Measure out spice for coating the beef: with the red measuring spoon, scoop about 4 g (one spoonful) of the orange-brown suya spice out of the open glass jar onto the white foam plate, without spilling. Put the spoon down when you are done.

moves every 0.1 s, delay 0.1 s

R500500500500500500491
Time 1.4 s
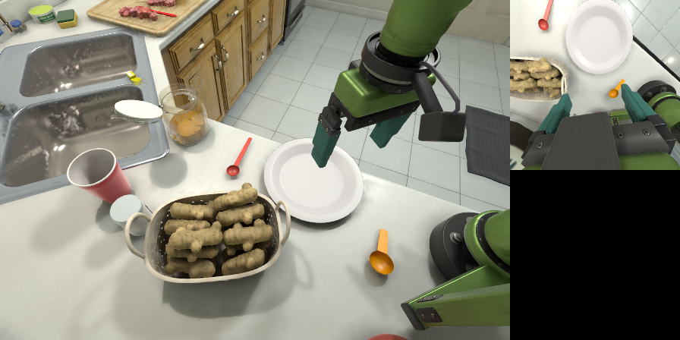C558 R541573308500600500594500535094e614501284

R498502503499501500500
R494506508498502499482
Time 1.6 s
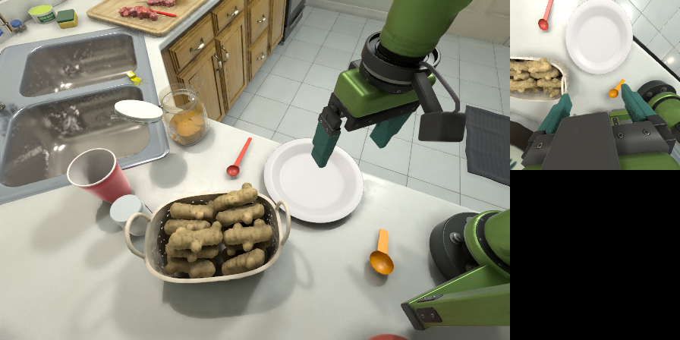C558 R541573308500600500594500535094e614501284

R487512516497505499500
R481518525495508499482
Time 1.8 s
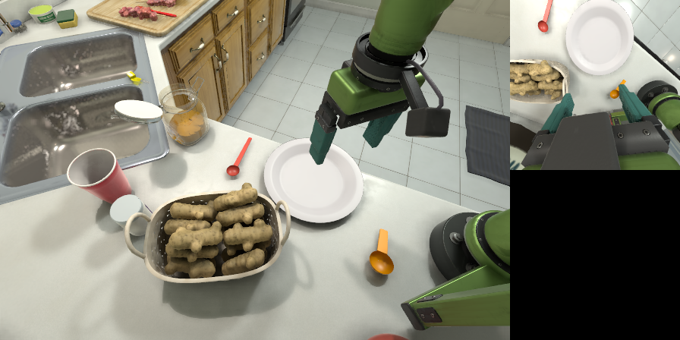C558 R539575310501600498595500533079e612501285

R476523531493509498500
R473527534493510498491
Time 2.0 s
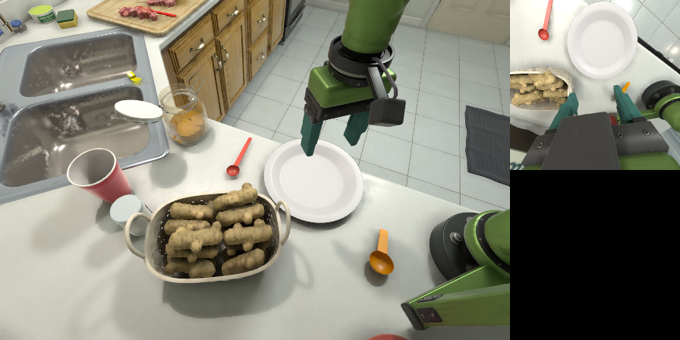C558 R535579316502600493597500526068e605502289

R473528536493511499500
R473528536492512499491
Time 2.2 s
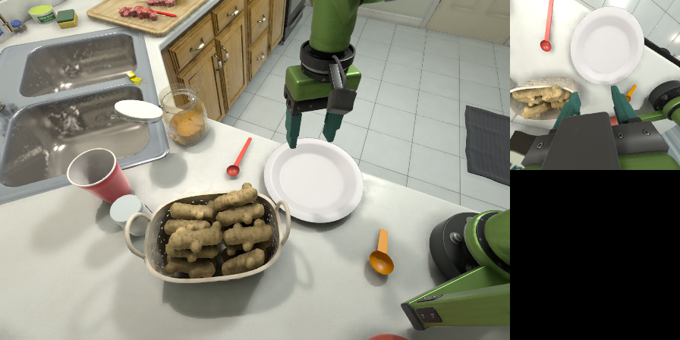C558 R529585324503599488598499519059e596506295

R472529536491512500500
R472530536492512500491
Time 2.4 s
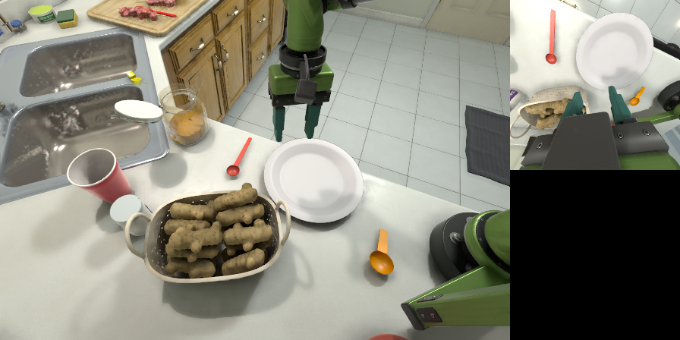C558 R523591332503598481600499510050e587511302

R472530535492512500500
R472530534491512501491
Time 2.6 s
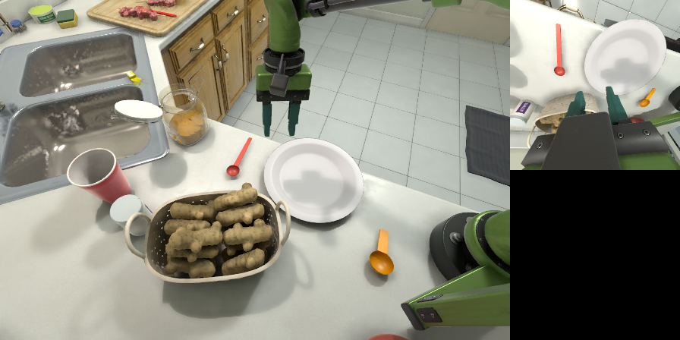C558 R515599342501596473600499498041e576523313

R473532533491513502500
R474533531491514502500
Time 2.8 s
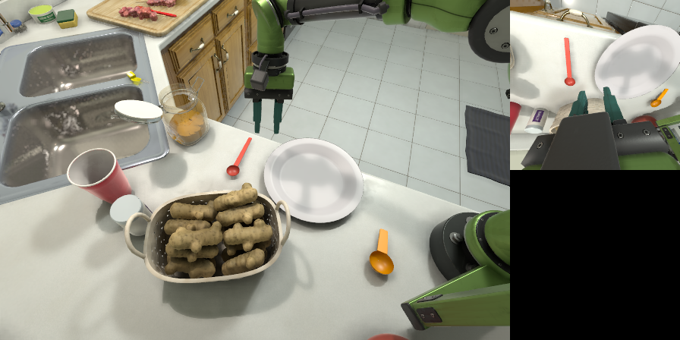C558 R511604347498595468600499492032e573528317

R476533528491514502500
R479533524490514503500
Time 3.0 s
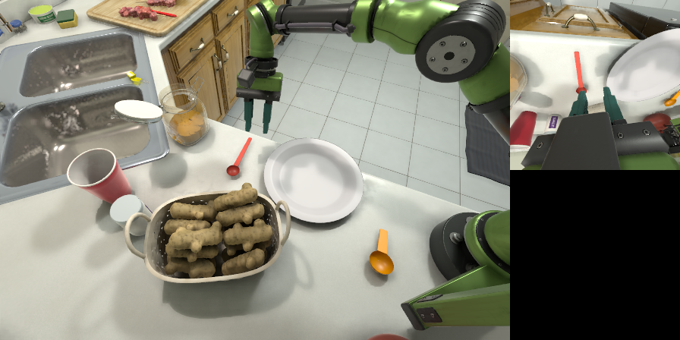C558 R504614355492591460598499479032e567547328

R485528517492512503500
R493520508494509503500
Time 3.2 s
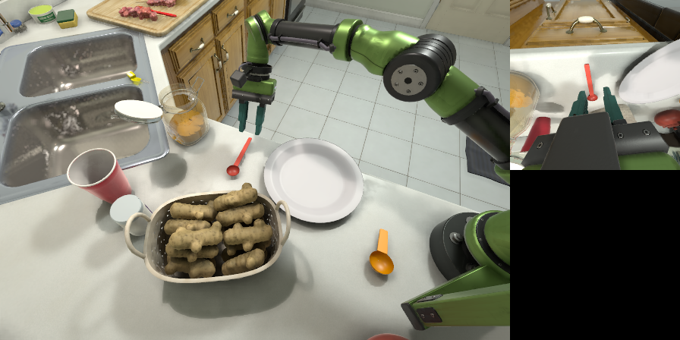C558 R501620359487588455595499470032e565558333

R497511502496506502500
hold
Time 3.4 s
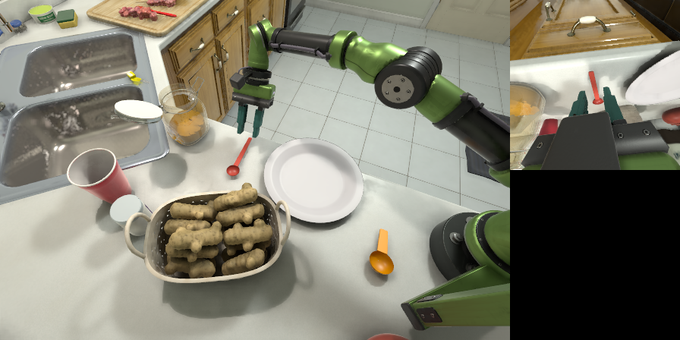C558 R501623360483587453594499465032e566560334

R499501500
hold
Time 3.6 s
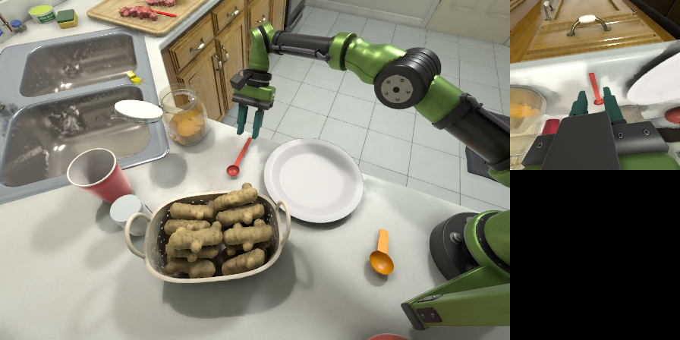C558 R501623360483587453594500465032e566560334

R500500500500500500496
R500504500
R499510498
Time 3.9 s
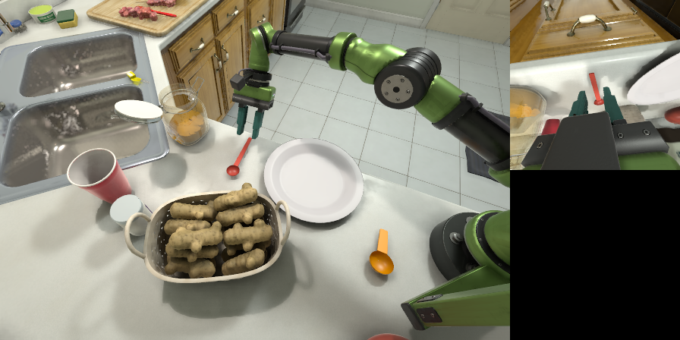C558 R501624360483586453594499465032e566561334

R498513497
R498513497
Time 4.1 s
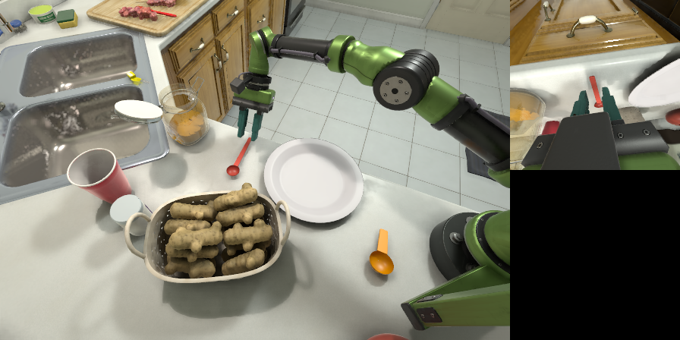C558 R500626359483586453594499465028e566561334

R499511498501501500500
R499508499
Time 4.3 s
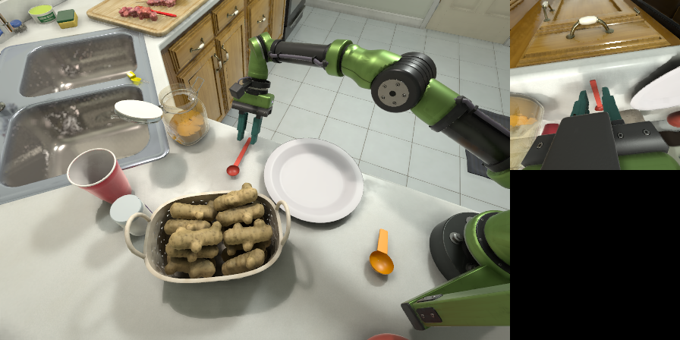C558 R500629359483587453594499465028e565562334

R499504500
R500503500
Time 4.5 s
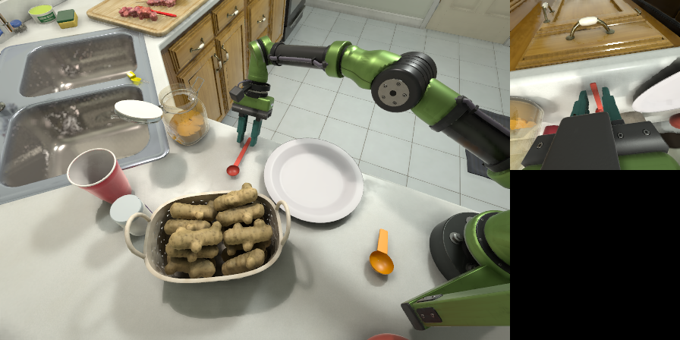C558 R500630359482587454593500464028e565562334

hold
hold
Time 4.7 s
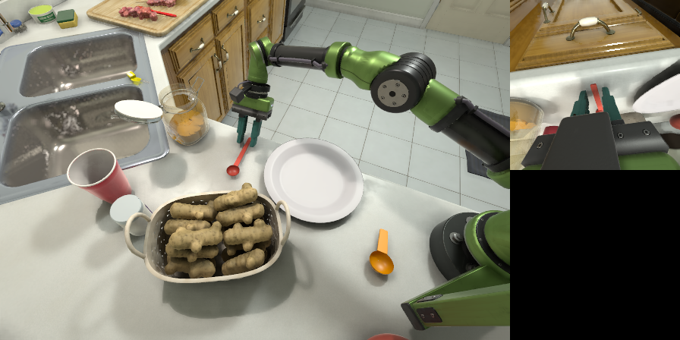C558 R500630359482587454593500464028e565562334

R500501500500500500472
hold
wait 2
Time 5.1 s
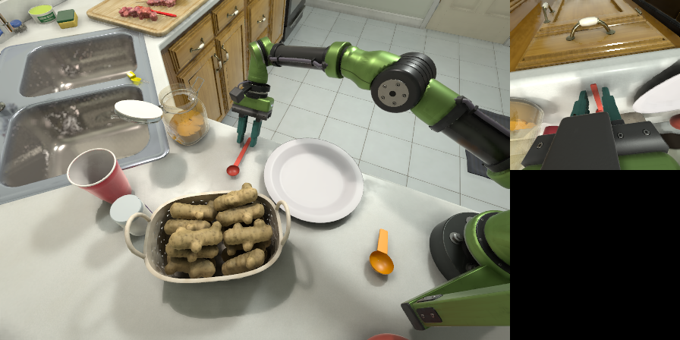C558 R500630359482587454593500464024e565562334

hold
hold
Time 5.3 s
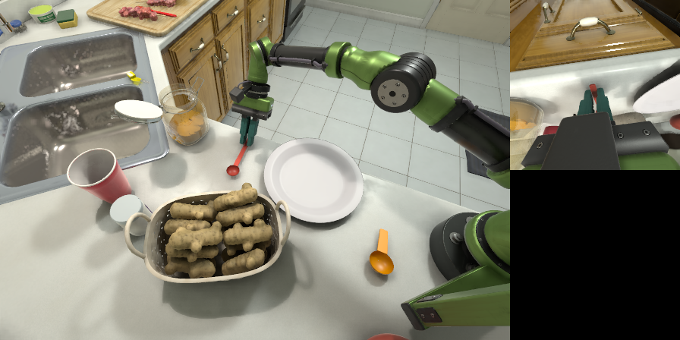C558 R500631359482587454593500464010e565562334

hold
hold
R501494501502500501500
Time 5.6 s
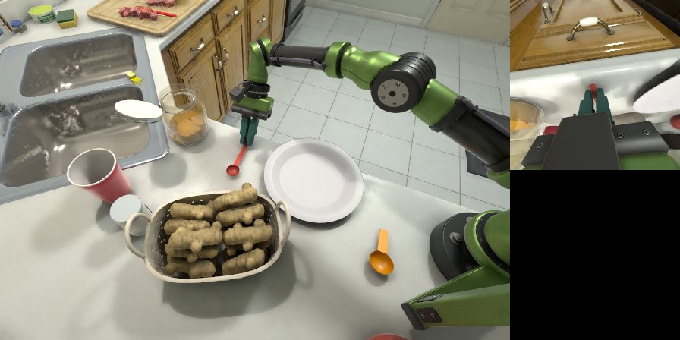C558 R500631359482587454593500464010e565562334

R500487503506500502500
R496475507511499503500
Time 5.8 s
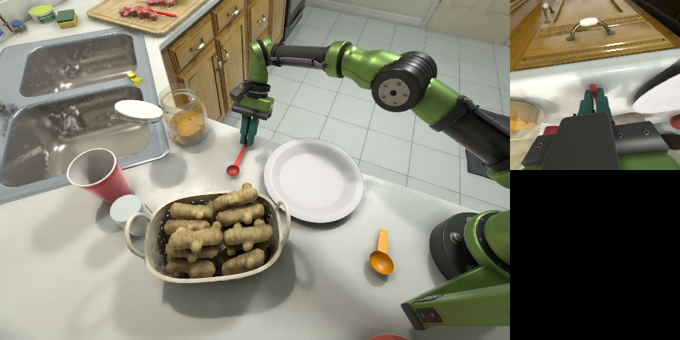C558 R500630359482587455593501464010e566560334

R494468509514499504500
R492464511516499505500
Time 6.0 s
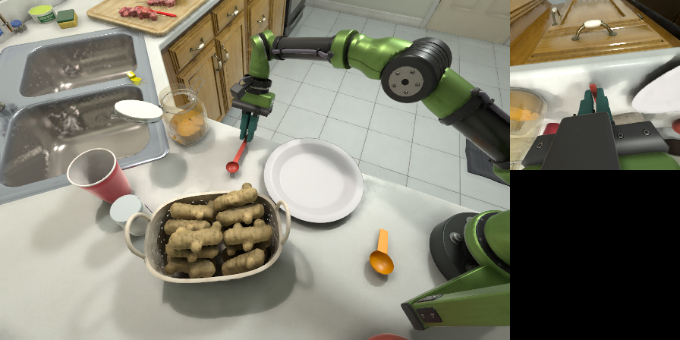C558 R499623361479591464594507465010e567549330

R490464512517498504500
R487464512517497504500
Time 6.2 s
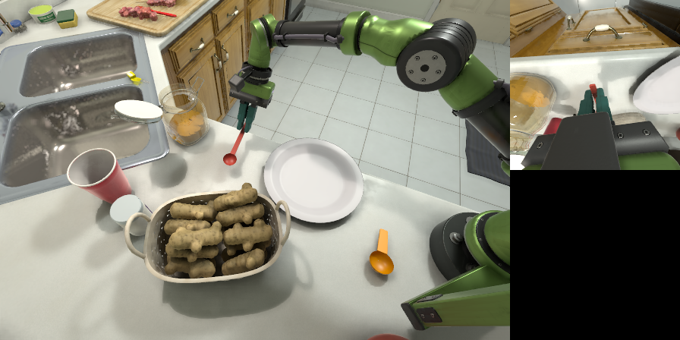C558 R498617362477593472593513467010e568546328

R486465512517497505500
R485465512517497505500
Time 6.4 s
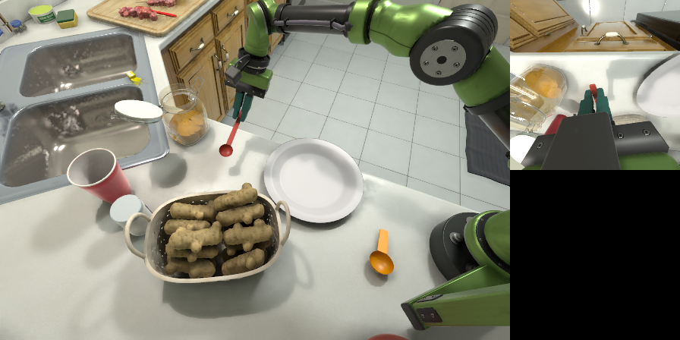C558 R495609365475595484594520471010e568541325

R485466511516496505500
R484467511516496505500
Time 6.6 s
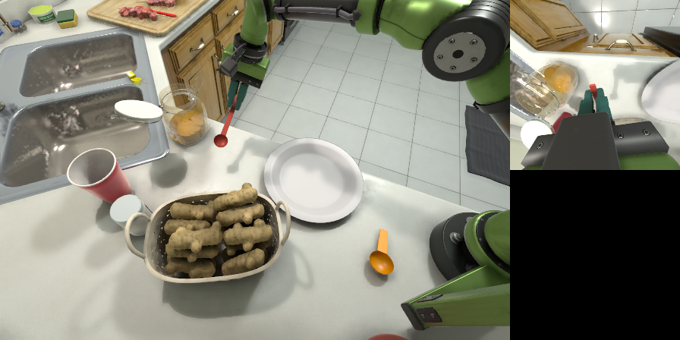C558 R492602368471596496593527476010e568537321

R483468511516495505500
R482469511516494504500
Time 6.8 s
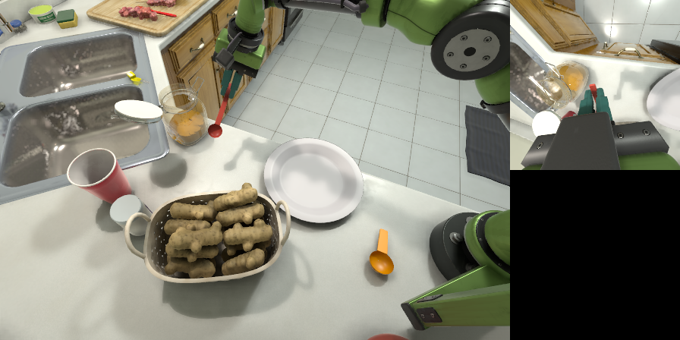C558 R487593371467594509593534485010e568534318

R482470510516494504500
R482472509516494504500
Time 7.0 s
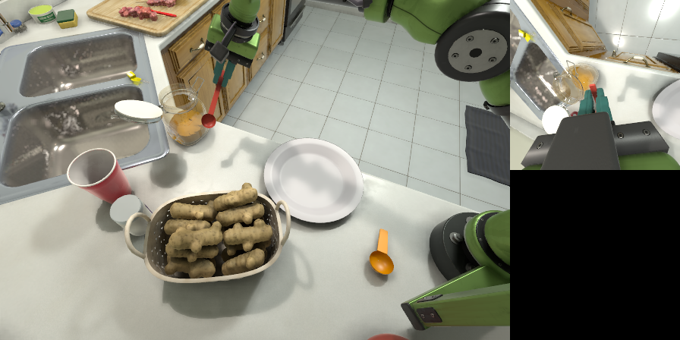C558 R484587372464592516592537491010e567534317

R482474509516493504500
R482477509516492504500
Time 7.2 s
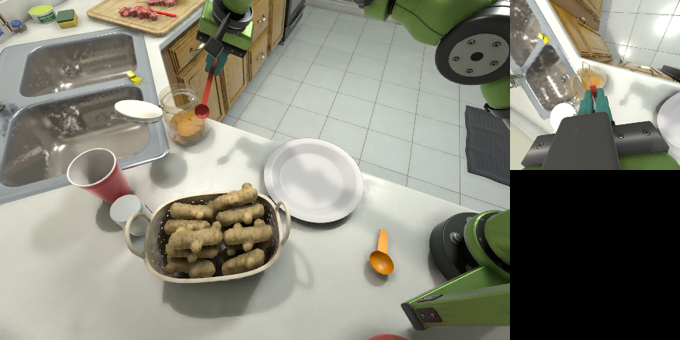C558 R480581374461589525591540500010e566534315

R481480508515492504500
R480483508515492503500
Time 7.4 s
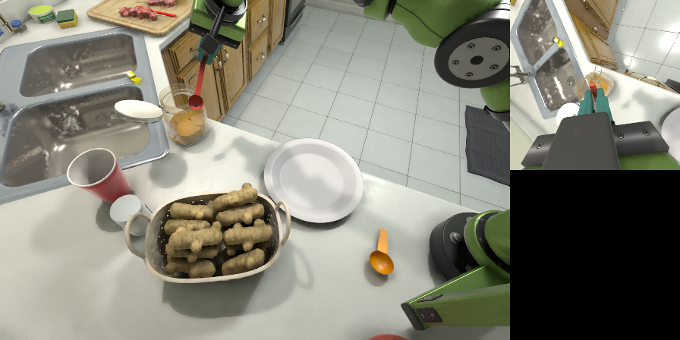C558 R477576376457584533590542511010e566534314

R479487508516492502500
R479490508516492501500
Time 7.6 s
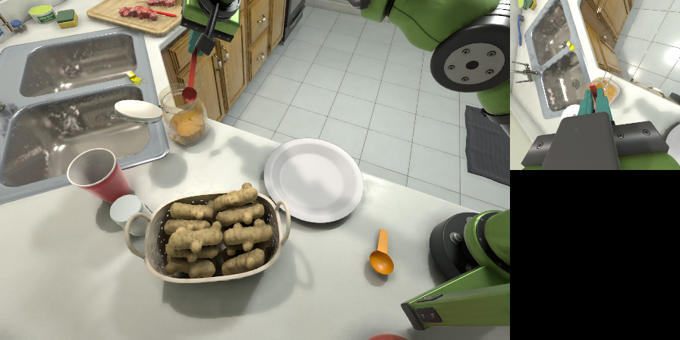C558 R472572378453579539588542521010e564535313

R479493508515492501500
R481497505513494500500
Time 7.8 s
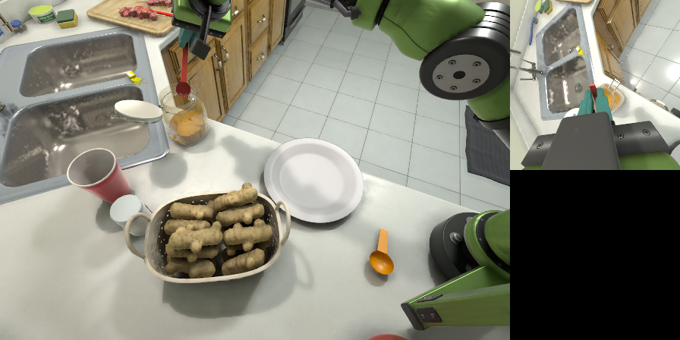C558 R468570380450573546586540531010e562538313

R486500502511496499500
R492501500507498499500
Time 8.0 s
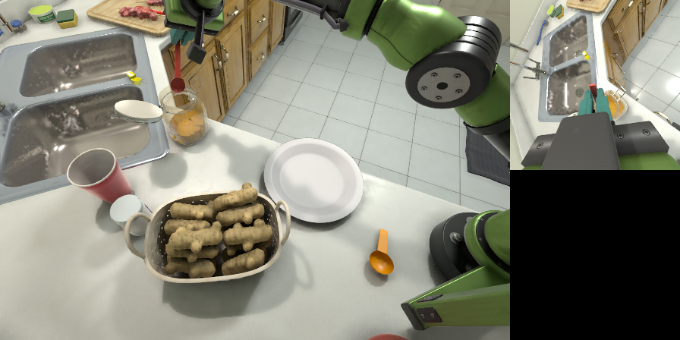C558 R464569381447568550585536539010e560541313

hold
R500500500
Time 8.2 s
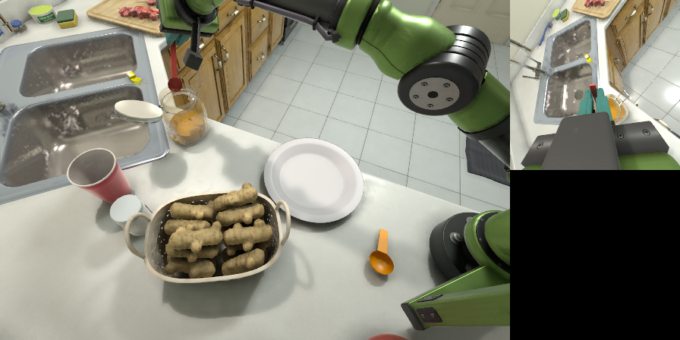C558 R462569381447566553584533543010e559542312

hold
R500501500500500500500
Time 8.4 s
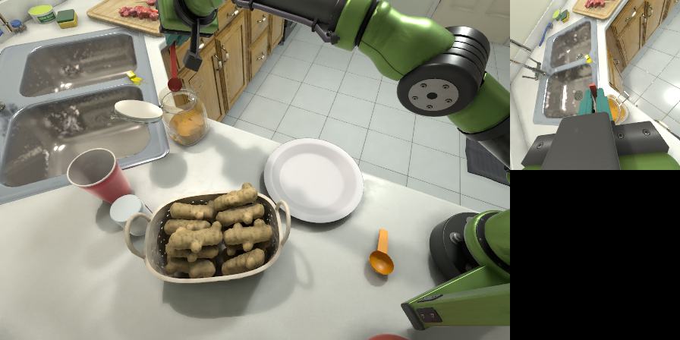C558 R462569381447566554584533543010e559542312

R496507498503498498500
R492514496506496496500
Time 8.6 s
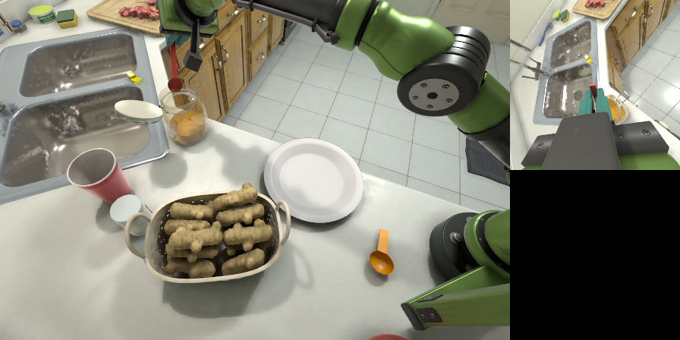C558 R461570381447565554584532544010e559542312

R491521495507497495500
R493525496506498496500
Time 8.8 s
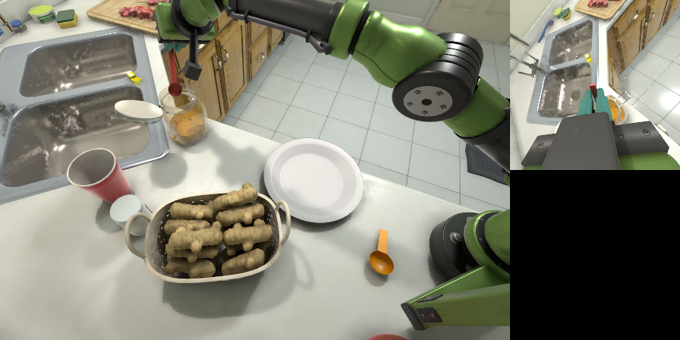C558 R459574380448565555584527548010e558544311

R493527497504498497500
R494527498503499498500
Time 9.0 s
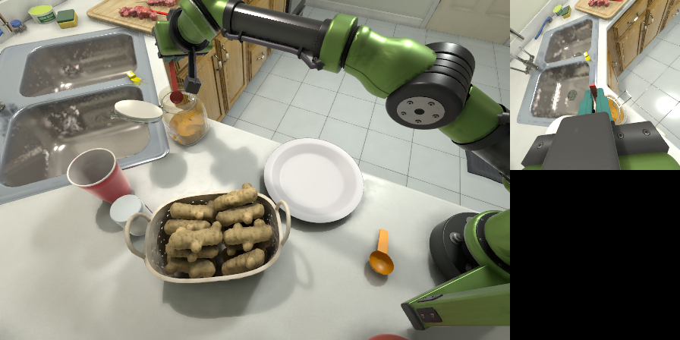C558 R458579379449564557584522550010e556545310

R495527497503500498500
R496526497503500498500
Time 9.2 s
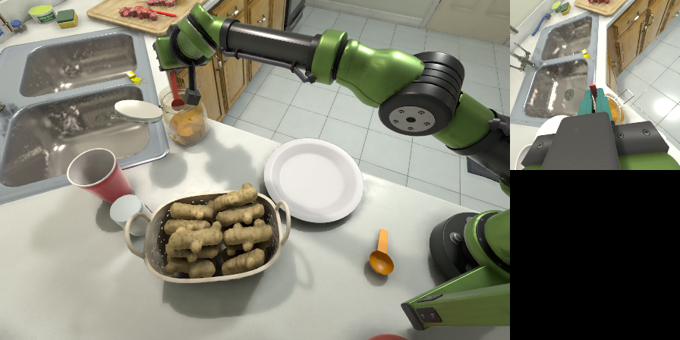C558 R456585379449563559584520551010e555548309

R497524497502499498500
R497520496502499498500
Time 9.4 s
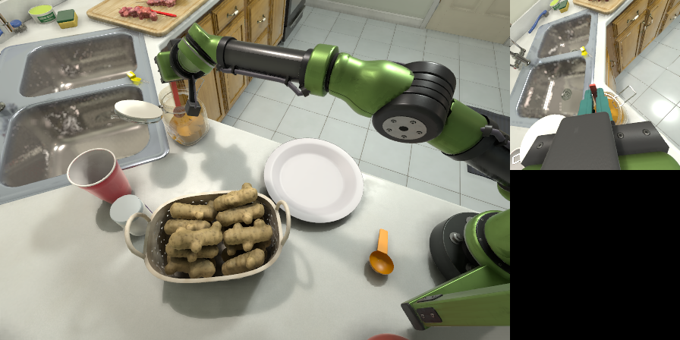C558 R456592378450563560584517552010e553551308

R498518497
R499516498501499499500
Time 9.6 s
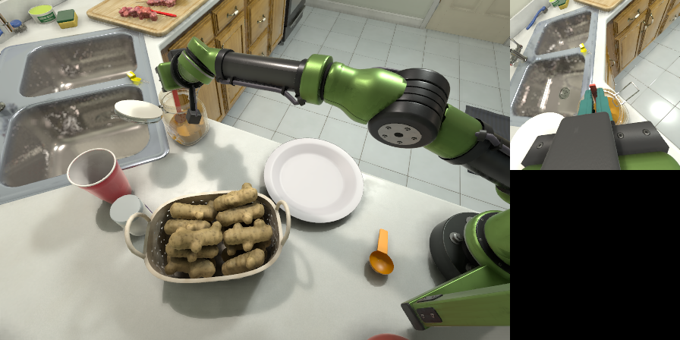C558 R455595377451563560584516552010e552552307

R499513498501499498500
R499512497500499497500
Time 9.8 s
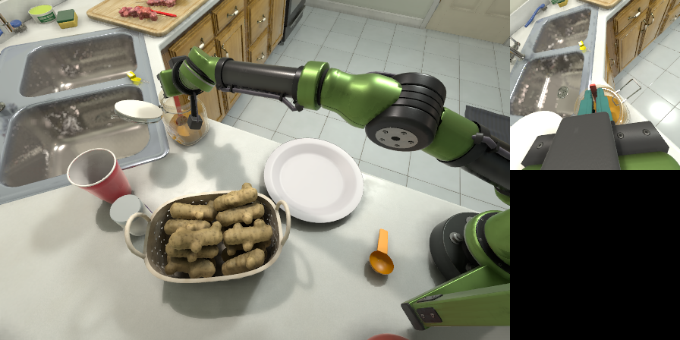C558 R455598377451563560584515553010e552553307

R500510496499499496500
R501508495498499496500
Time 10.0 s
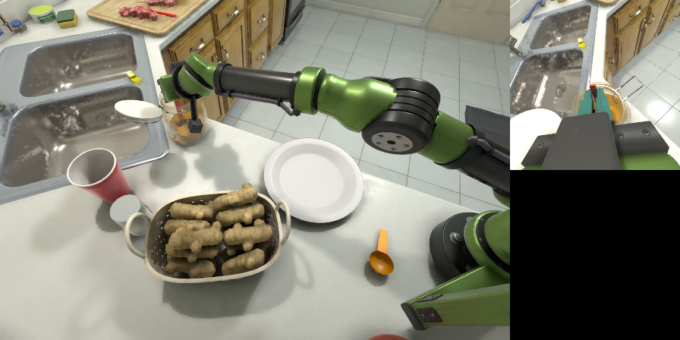C558 R455601376452564560583513554010e551554307

R502506494496499496500
R503503494494499496500
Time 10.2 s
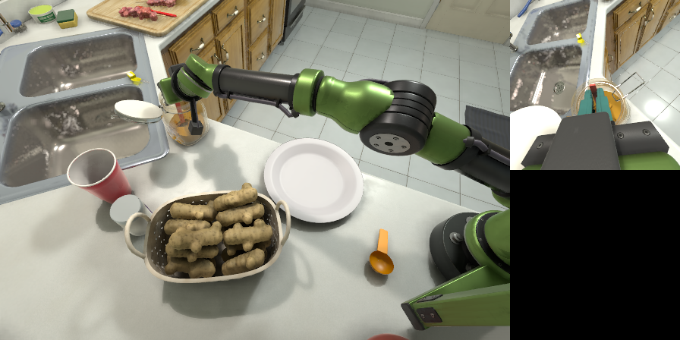C558 R455602375454567558583511554010e551556307

R504500495494500497500
R505498497494502499500
